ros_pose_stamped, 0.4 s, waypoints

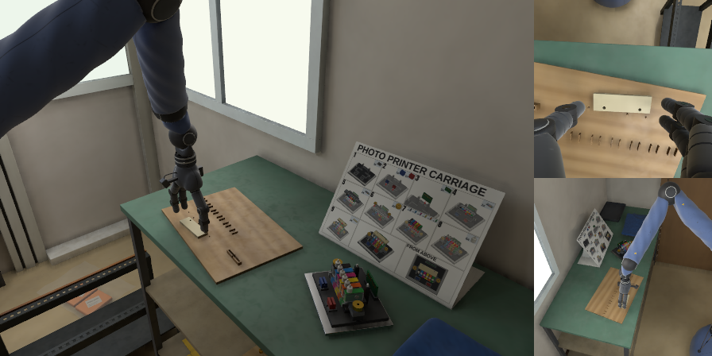R 334 -819 60, 1 0 -100, 97 23 1, 120, tips 0 -72 177, 15 70 178, -15 71 179. Base. Camera -692 -567 736, 79 -39 -47, -45 -89 -1
pose: {position: {x: 0.3339, y: -0.8195, z: 0.0602}, orientation: {x: 0.622, y: 0.783, z: 0.005, w: 0.005}}
gripper: {position: 0.1203}
thumb: {thumb_x: 0.0000, thumb_y: -0.0721, thumb_z: 0.1769}
index: {index_x: 0.0152, index_y: 0.0702, index_z: 0.1785}
middle: {middle_x: -0.0152, middle_y: 0.0712, middle_z: 0.1786}
base: {forward: 0.0000, left: 0.0000, turn_left: 0.000}

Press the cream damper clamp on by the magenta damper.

pose: {position: {x: 0.3330, y: -0.8212, z: 0.0542}, orientation: {x: 0.622, y: 0.783, z: 0.005, w: 0.005}}
gripper: {position: 0.1208}
thumb: {thumb_x: 0.0000, thumb_y: -0.0724, thumb_z: 0.1769}
index: {index_x: 0.0152, index_y: 0.0705, index_z: 0.1784}
middle: {middle_x: -0.0152, middle_y: 0.0715, middle_z: 0.1785}
base: {forward: -0.0001, left: 0.0000, turn_left: 0.000}
